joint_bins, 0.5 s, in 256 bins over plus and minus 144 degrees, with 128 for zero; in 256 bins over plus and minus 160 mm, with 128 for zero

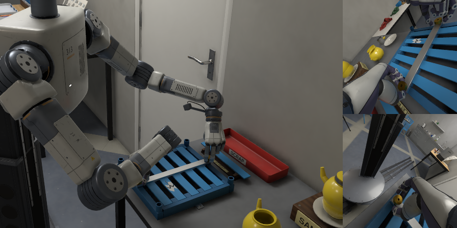R joints 43 14 -79 90 81 -80 -80, 310 53 820, 0 -1 -100, -86 51 -1, 34, tips 15 22 124, 24 72 125, 7 71 125, -10 41 64, -22 40 58. L joints 29 37 -34 75 80 -71 -71, 534 246 820, 0 0 -100, -19 98 0, 18, tips 14 -28 124, 24 -63 126, 5 -60 124, -10 -43 56, -22 -42 51. Torso joints 788. Base. Camera 569 -1024 1663, -13 88 -47, 98 17 5

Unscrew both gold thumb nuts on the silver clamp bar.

112 136 136 144 93 142 181 90 128 128 128 128 128 129 128 128 128 128 128 130 128 127 130 112 118 143 146 81 132 188 11 128 138 132 129 122 131 128 124 130 128 128 128 128 128 128 127 128 128 128
